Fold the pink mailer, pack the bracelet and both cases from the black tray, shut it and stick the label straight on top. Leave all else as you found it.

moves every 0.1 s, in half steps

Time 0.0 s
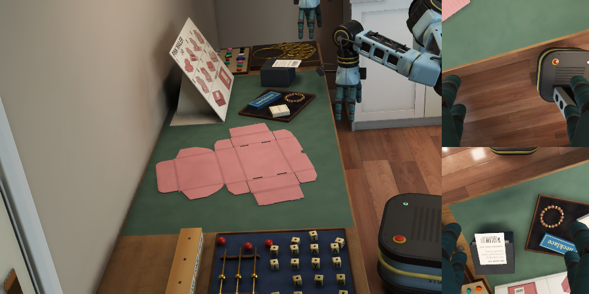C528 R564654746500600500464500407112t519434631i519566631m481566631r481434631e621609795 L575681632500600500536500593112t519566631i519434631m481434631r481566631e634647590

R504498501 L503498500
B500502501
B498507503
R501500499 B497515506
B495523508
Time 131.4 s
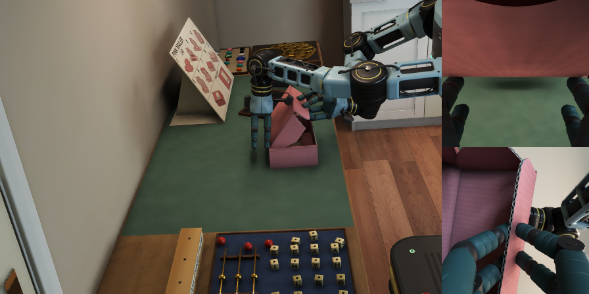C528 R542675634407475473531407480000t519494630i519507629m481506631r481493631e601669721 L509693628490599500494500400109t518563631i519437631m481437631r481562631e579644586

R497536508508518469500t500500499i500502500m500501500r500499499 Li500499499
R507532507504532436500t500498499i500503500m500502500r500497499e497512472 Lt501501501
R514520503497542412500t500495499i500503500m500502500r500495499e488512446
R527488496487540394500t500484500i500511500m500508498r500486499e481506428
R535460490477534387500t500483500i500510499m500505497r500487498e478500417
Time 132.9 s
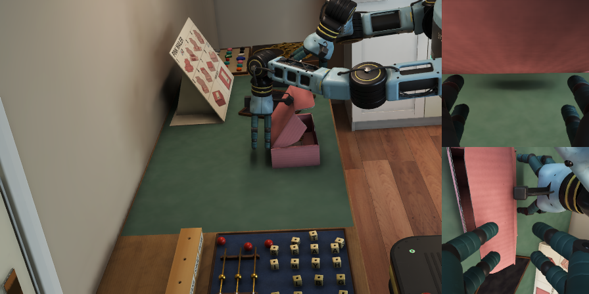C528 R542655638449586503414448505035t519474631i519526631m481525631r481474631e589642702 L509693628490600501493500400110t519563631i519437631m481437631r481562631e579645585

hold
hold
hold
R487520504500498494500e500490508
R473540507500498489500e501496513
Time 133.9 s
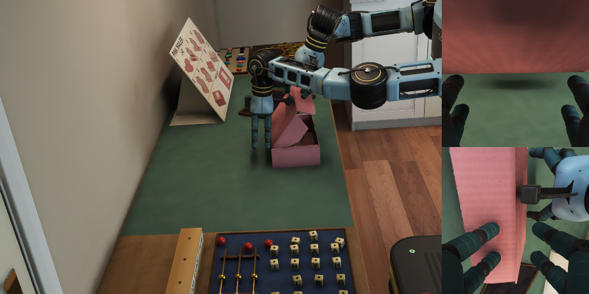C528 R538666639458591502409458504034t519475631i519526631m481525631r481475631e589643703 L509693628490599501493500400110t519563631i519437631m481437631r481562631e579645585

R501552501499500490500
R503548500500500497500
R507542501501500510500t499500500
R513540501503500523500
R518540501502500533500
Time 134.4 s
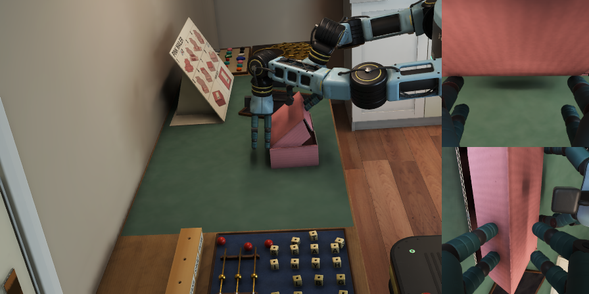C528 R540675639455589502411454504035t518474631i519526631m481525631r481474631e590649705 L509693628489599501494500400110t519563631i519437631m481437631r481562631e579645585

R521542501500500537500
R523542500500500537500t500501500r500502501 Li500500499
R520540500502500530500
R517536500502500524500 Lt499499500
R516532501501500518500t500502500
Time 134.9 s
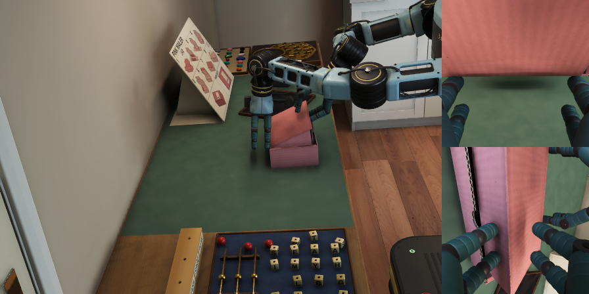C528 R544683639437578503422437503035t518474631i519526631m481525631r481475631e592655711 L509693628489599501494500400110t519563631i519437631m481437631r481562631e579645585

R513528501501500516500
R508518500
R504510501r500501500
Lt501501500
R499500501 Li500500501
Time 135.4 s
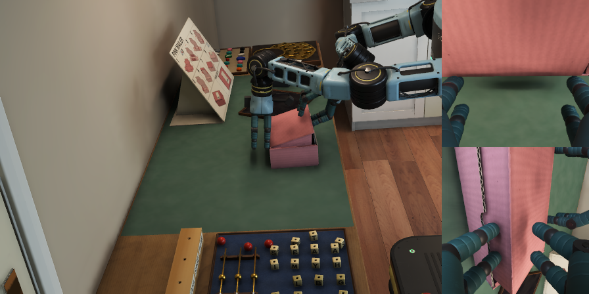C528 R546686639432574503427432503034t518476631i519526631m481525631r481476631e593658712 L509693628489599501494500400110t519563631i519437631m481437631r481562631e579645585

Rt501500500 L506498500
hold
R499500501499500499500
R504502501499500482500 Li500499500
R507504501498500465500e497492492
R513510501498500453500t500500501
R517514500498500453500t499500500r500499500
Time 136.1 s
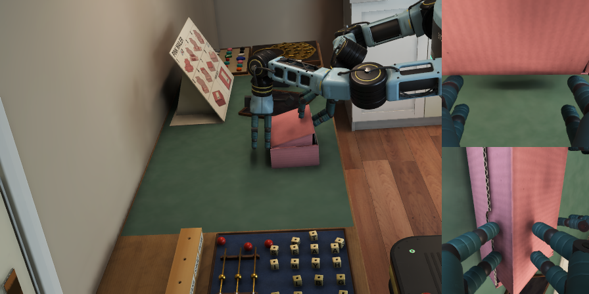C528 R547688639446584503416446504034t519475631i519526631m481525631r481476631e593657711 L509693628490599501494500400111t519563631i519436631m481437631r481562631e579645585

R518524499498500467500
R516530499499500487500 Li500501500
R510534501500500503500m500499500
R506530500500500511500i500498500
R503522500m500498500
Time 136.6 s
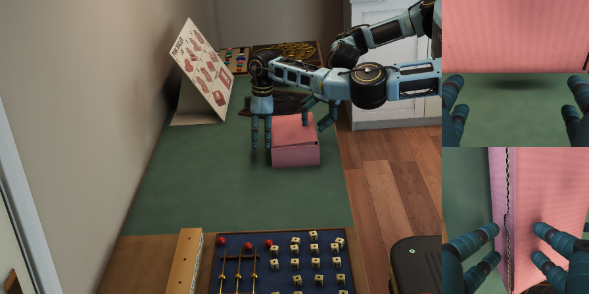C528 R549694639455589502411455504035t518476631i519527631m481526631r481475631e594660710 L509693628490599501493500400110t519563631i519437631m481437631r481562631e579645585

R503516500500500506500i500497500
hold
R501504501i500497499m500498500
hold
Ri500497499m500498500
hold
R501498501 L503498500
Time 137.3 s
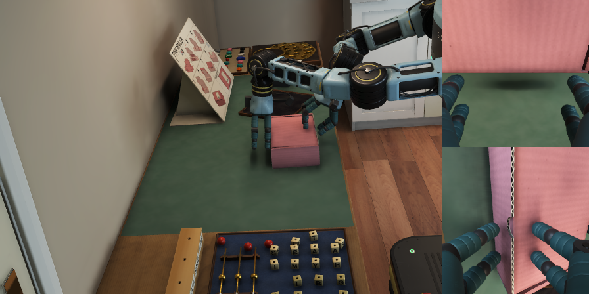C528 R550696639453588502412453504033t518476631i519525631m481526631r481475631e594661711 L509693628490599501493500400110t519563631i519437631m481437631r481562631e579645585

R501486501i500497500m500497500 L497488500
R501470507t500504500i500494500m500493500r500505500 L494474500
R497448537500500503500i500495500m500495500 L496456501500502500500
R495434574500502506500t500507498i500490497m500489497r500512497 L499444499499504501500
R488438612501504510500t500502500i500499500m500499500r500502500e522472592 L499446493497516500500
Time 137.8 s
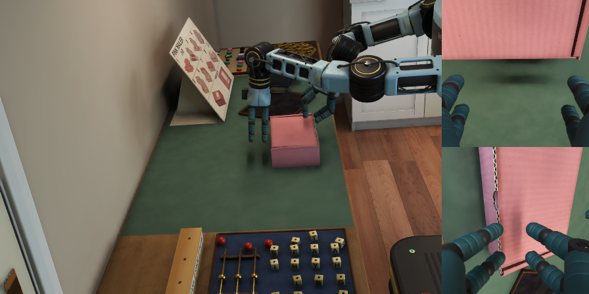C528 R549687647451587502413451504020t518481630i519517630m481517630r481482630e595658715 L508686627490599501491500400110t519563631i519437631m481437631r481562631e579641587

R481452636503506511500e537476610 L497458489496528501500
R478464650503506514500e554480619 L494472483493542501500
R481470653504506516500e567484614 L491482480492550503500
R488476651506506517500e580488610 L491486480492556503500
R494480651504508518500e592486606 L491488483490560504500
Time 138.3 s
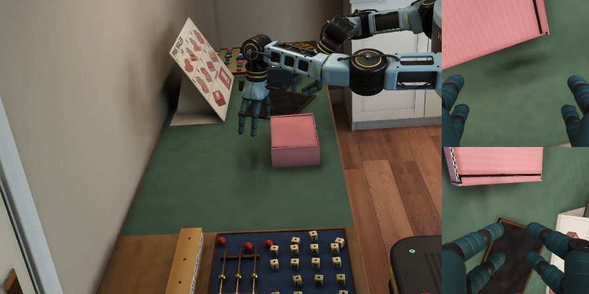C528 R544680679442581506419441507023t518480631i519519631m481520631r481480631e607654740 L505680624488599500458495410110t519563631i519437631m481437631r481562631e579637588

R502488651504510521500e607484600 L491486486490562504500
R511496651506512525500e621482591 L493488490490562504500
R519500651507512527500e635474583 L496488493492562503500
R528502651507512527500 L497488494490562504500
R537502650507510527500 L500488494490562504500
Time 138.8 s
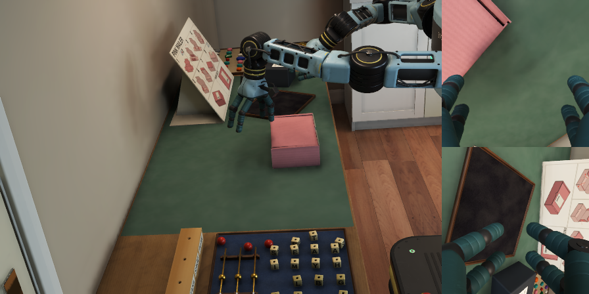C528 R547679714428568514433427510023t518480631i519520631m481520631r481480631e635649761 L503678622485599499421487440110t519563631i519437631m481437631r481562631e579635588

R545504648506512528500 L501488496490562504500
R553510648506512528500 L506488497492562503500
R559516648506512531500e644420497 L507490499492560503500
R564518645507512532500e631426484 L511490500492560503500e500498480
R567520643506512531500e610444474 L514492500492558503500e498496476
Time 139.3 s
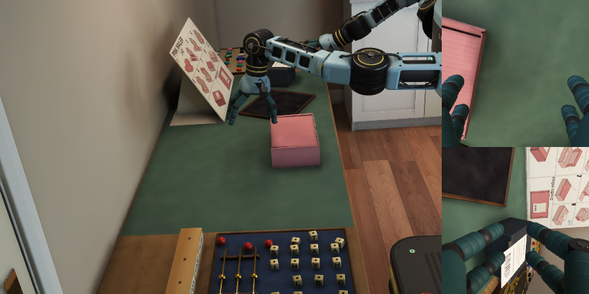C528 R559681747416548524453412512023t518480631i519520631m481520631r481480631e669632764 L504676623482598500403482484110t519563631i519437631m481437631r481562631e579635584

R563518624506512525500 L513492499494550503500
R554516599504510521500 L513494499496538501500
R534510559 L508496497496522501500
R516504527 L506498497499510501500
hold
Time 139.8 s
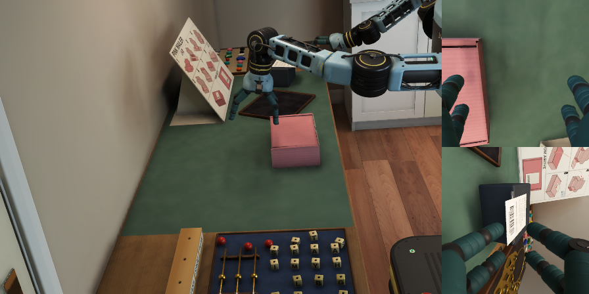C528 R567684763412538529464407512023t518480631i519520631m481520631r481480631e683628760 L506675623481598501402481506110t519563631i519437631m481437631r481562631e578635579

R501498499501500501500
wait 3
R501498499
hold
hold
R501498496
hold
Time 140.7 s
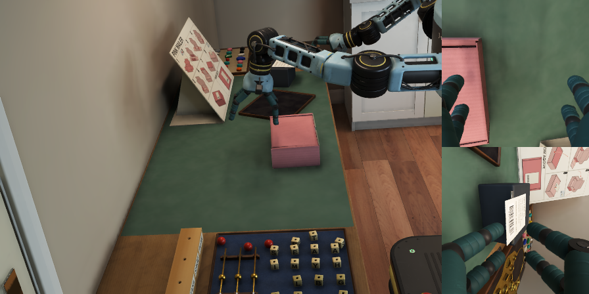C528 R567684763412537529465407512023t518480631i519520631m481520631r481480631e683628760 L506675623481598501402481506110t519563631i519437631m481437631r481562631e578635579

hold
hold
R493508501
R482518504500502500500
R468530507
R460536509501502499500 L500500497
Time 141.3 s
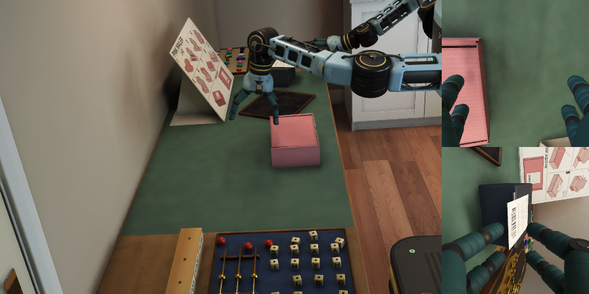C528 R564687764412537530465407512023t518480631i519520631m481520631r481480631e679630761 L506675623481598501402481506110t519563631i519437631m481437631r481562631e578635579

R458530512
R459518513
R465506510
R472502509
R484500504
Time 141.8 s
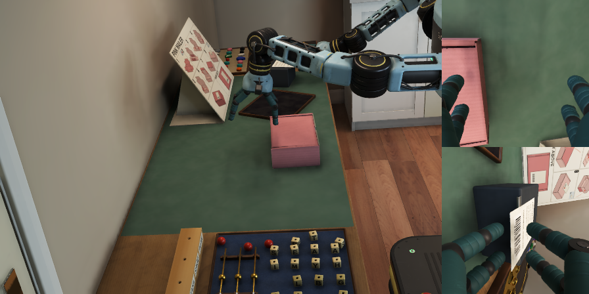C528 R556691767412538530464407512023t518480631i519520631m481520631r481480631e670635764 L505675623481598501402481506110t519563631i519437631m481437631r481562631e578635579

hold
R500498500
Rt500505500i500496500m500495500r500505500
hold
Ri500496500m500495500r500505500
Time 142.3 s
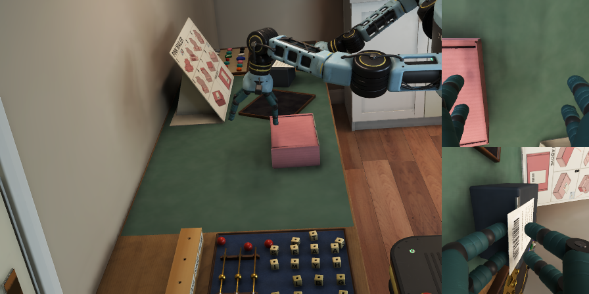C528 R554692768412538530464407512016t518484631i519517631m481516631r481484631e669635764 L505675623481598501402481506110t519563631i519437631m481437631r481562631e578635579

Rt500505500i500496500m500495500r500505500
Ri500496500m500495500r500505500
Rt500505500i500496500m500495500r500505500
Rt500505500i500496500m500495500r500505500
Rt500505500i500496500m500495500r500505500
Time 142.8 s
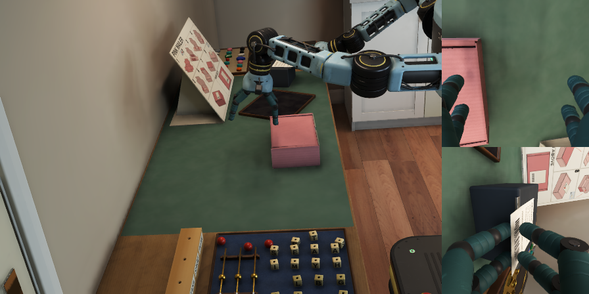C528 R554692768412538530464407512004t518491631i519511631m481509631r481490631e669635764 L505675623481598501402481506110t519563631i519437631m481437631r481562631e578635579

Rt500505500i500496500m500495500r500505500
Rt500504500i500496500m500495500r500505500
Ri500496500m500499500
Rt500502499i500497499m500495498r500504498
hold
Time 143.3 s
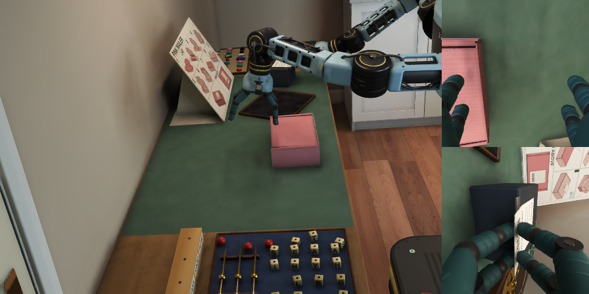C528 R554691768412538530464407512000t518494631i519509631m481508632r481493632e669635764 L506675623481598501402481506110t519563631i519437631m481437631r481562631e578635579

hold
R504494496
R508488494
R513478493
R518466493 L504498496500500500500
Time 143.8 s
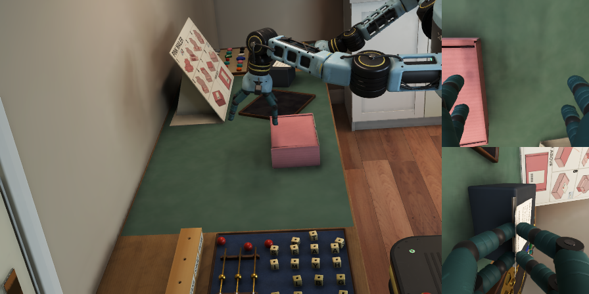C528 R555690767413538530464407512000t518494631i519508631m481507632r481494631e670635764 L505675623481598501402481506110t519563631i519437631m481437631r481562631e578635579

R520450491
R516444490
R506446475500498500500
R494452452500494500500
R481464417500490500500
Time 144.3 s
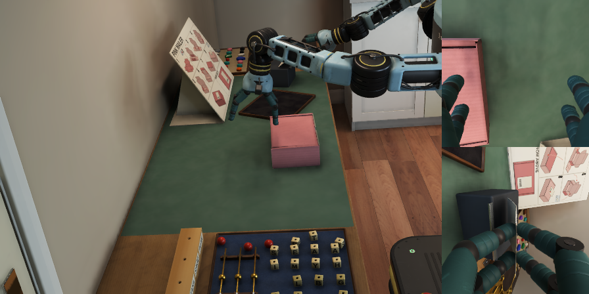C528 R556679762412538529464407511000t518494631i519508631m481507632r481494631e675631763 L506675623481598501402481506110t519563631i519437631m481437631r481562631e578635579

R470474388500486500500
R464484369500484500500
R461488360499482501500
R461488357499480501500
R464486357500480503500
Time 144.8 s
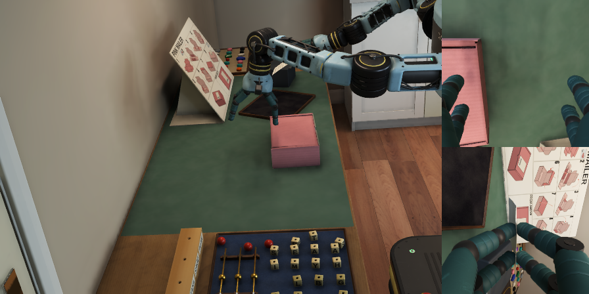C528 R548675733409538517463408507000t518494631i519508631m481507632r481494631e662638765 L505675623481598501402481506110t519563631i519437631m481437631r481562631e578635579

R467486357501482501500 L504498499
R471488356500482500500
R475490357500484500500e385548474
R480494356500486500500
R485498356
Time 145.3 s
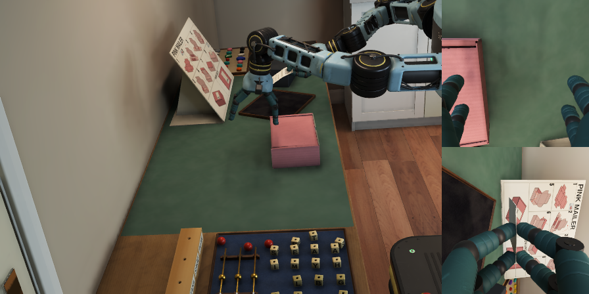C528 R541674701408538507462407502000t518494631i519508631m481507632r481494631e638649761 L506675623481598501402481506110t519563631i519437631m481437631r481562631e578635579

R491502353
R497504353
R501506352e384548399
R504506351e393538386
R505504353e406532376
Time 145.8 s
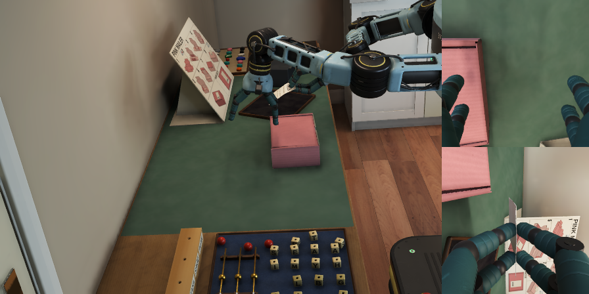C528 R540675669408538506462407502000t518494631i519508631m481507632r481494631e611661742 L506675623481598501402481506110t519563631i519437631m481437631r481562631e578635579

R506506351e420528370
R509506354e434522367
R511504373e451512381
R509502397
R507500436 L503498500
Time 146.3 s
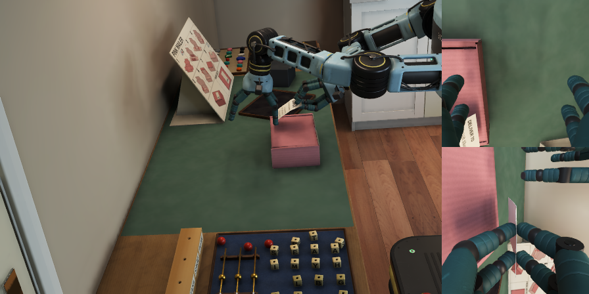C528 R541676643408538507462407502000t518494631i519508631m481507632r481494631e597665715 L506675622481598501402481506110t519563631i519437631m481437631r481562631e578635579

R506500472
hold
hold
hold
hold
hold
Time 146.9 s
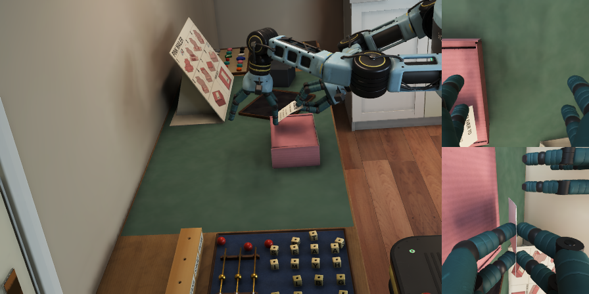C528 R541676639408538506462407502000t518494631i519508631m481507632r481494631e596665711 L505675622481598501402481506110t519563631i519437631m481437631r481562631e578635579

R501500501
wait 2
R506512503503498500500
R510524501504496501500 L503500503
R510534501 L507504518
R507534501501498499500 L511510540
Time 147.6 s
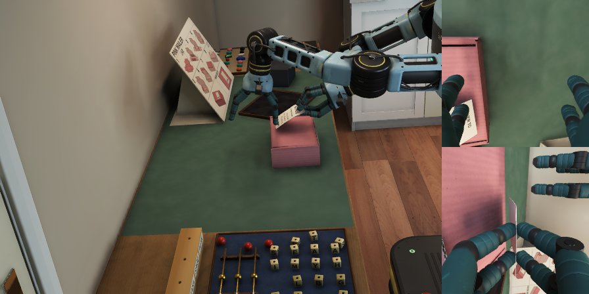C528 R542680639407537505463407500000t518494631i519508631m481507632r481494631e597667712 L506675623481598501402481506110t519563631i519437631m481437631r481562631e578635580

R504530501501500493500 L517516562
R504524501500500489500 L522522578
R506518500499500484500 L522528578
R506514500499498482500 L519534566
R506510500499498484500 L513540541
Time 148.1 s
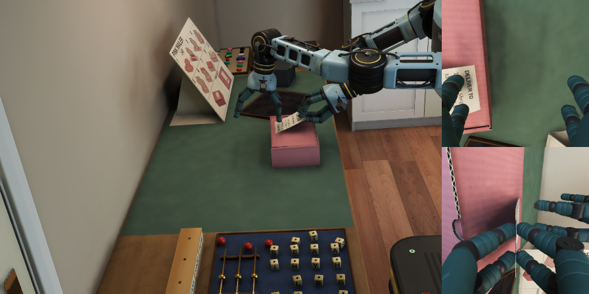C528 R543686639412547504453412500000t518494631i519508631m481507632r481494631e598669712 L509681639481598501402481506110t519563631i519437631m481437631r481562631e579637590

R504508499500500489500 L509546520
L504544504
R501502499500500497500 L503538500501500499500
L503526497
L503520500
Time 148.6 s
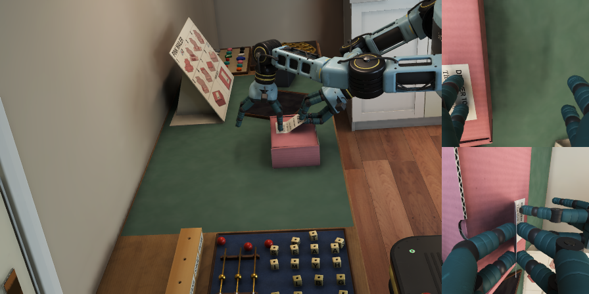C528 R543687639414550504450413500000t518494631i519508631m481507632r481494631e598669712 L510689641482598501402482506110t519563631i519437631m481437631r481562631e580641592

hold
hold
hold
hold
R500496500t500501500m500498499r500501500 Lm500499500
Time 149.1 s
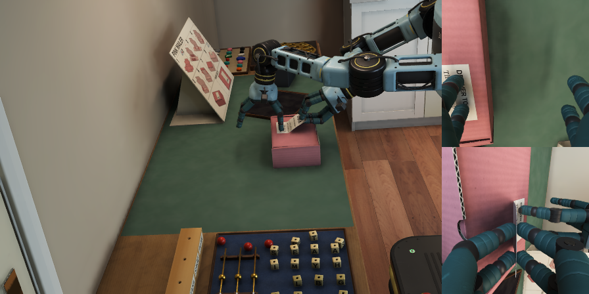C528 R543687639413550504450413500000t518494631i519508631m481507632r481494631e598669712 L510690641484599501402484506110t519563631i519437631m481438631r481562631e580641594

R497494500t500499500i500499500m500499500r500499500
R497494500t500498500i500502500m500502500r500498500
R496494501t500496500i500505500m500505500r500496500 L500510500
R497494500t500489500i500511500m500511500r500489500
R496494501t500476499i500520500m500520499r500476499 Li500499500
